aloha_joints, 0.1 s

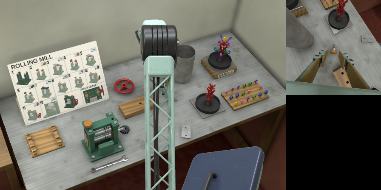R joints 115 44 89 -24 54 118, -426 -710 69, -27 20 -94, 61 79 0, 50. Torso joints 33. Base. Camera 411 469 1611, -34 -58 -74, -88 47 4
[2.009, 0.772, 1.549, -0.420, 0.941, 2.055, 0.29, 0.033, 0.000, 0.000, 0.000]

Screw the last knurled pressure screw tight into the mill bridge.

[2.013, 0.786, 1.559, -0.428, 0.917, 2.064, 0.29, 0.033, 0.000, 0.000, 0.000]
